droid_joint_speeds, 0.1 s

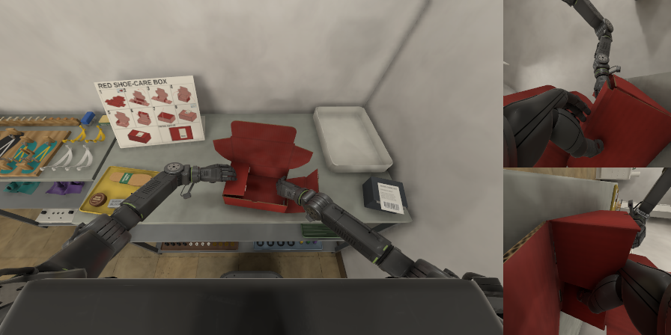R joints 6 36 -43 94 29 -14 -64, 489 -134 41, 80 -9 -60, 10 100 -1, 0, tips 16 35 103, 17 45 106, 3 43 105, -12 40 103, -24 40 92. L joints 27 29 -45 61 133 -63 -129, 490 88 86, 28 -67 -69, 20 74 -64, 41, tips 13 -12 104, 18 -68 105, 3 -64 105, -10 -64 102, -23 -65 92. Torso joints 855. Base. Head 0 56. Camera 123 1 713, 56 0 -83, 0 -100 0

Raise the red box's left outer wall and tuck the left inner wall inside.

[0.00, 0.00, 0.00, 0.00, 0.00, 0.00, 0.00, 1.00, 0.000, 0.000, 0.000, 0.000, 0.000, 0.000, 0.000, 0.000, 0.000, 0.000, 0.000, 0.000, 0.000, 0.000, 0.000, 0.27, -0.04, -0.25, -0.10, -0.36, -0.14, 0.04, 0.58, -0.001, -0.047, -0.005, -0.001, 0.010, 0.001, 0.000, -0.013, -0.003, 0.000, 0.000, 0.000, 0.000, 0.000, 0.000, 0.000, 0.000, 0.000, 0.00, 0.00, 0.00]
